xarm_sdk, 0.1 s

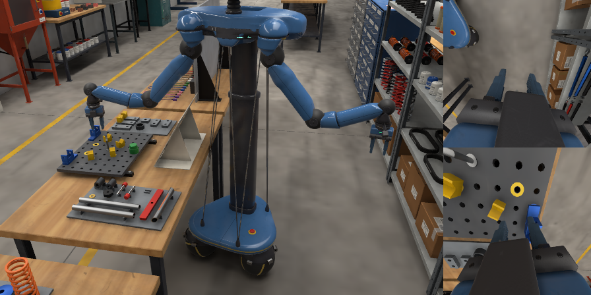R 304 -722 118, 0 0 -100, 49 -87 1, 45. L 37 745 147, 0 1 -100, 0 100 1, 47. Base. Camera 1751 735 1028, -79 -37 -48, -42 91 -2
right.set_servo_cartesian([303.9, -721.7, 117.7, 179.7, 0.0, 29.0])
right.set_gripper_position(403)
left.set_servo_cartesian([37.4, 745.2, 147.4, 179.2, -0.2, 179.8])
left.set_gripper_position(428)
base.move(0.0, 0.0, 0.0)

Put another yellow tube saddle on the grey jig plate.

right.set_servo_cartesian([253.2, -740.4, 118.8, 179.9, 0.1, 26.1])
left.set_servo_cartesian([37.3, 745.2, 147.4, 179.2, -0.2, 179.8])
base.move(0.2, 0.0, 0.0)
